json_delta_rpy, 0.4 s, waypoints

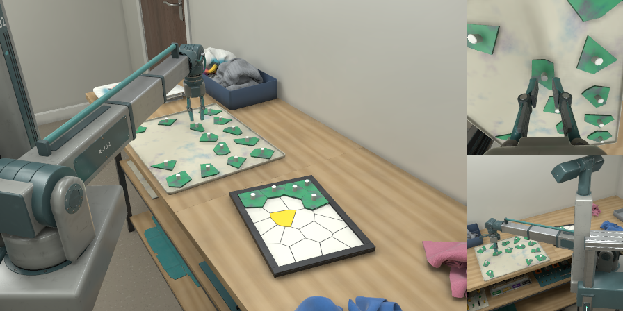R 268 802 53, 0 0 -100, 97 23 0, 24. Base. Camera 452 -683 743, -3 87 -50, 100 2 -3

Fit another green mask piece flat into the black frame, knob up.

{"arm": {"position": {"x": -2.3, "y": 1.9, "z": -24.8}, "rotation": {"roll": 0.2, "pitch": 0.1, "yaw": -0.1}}}
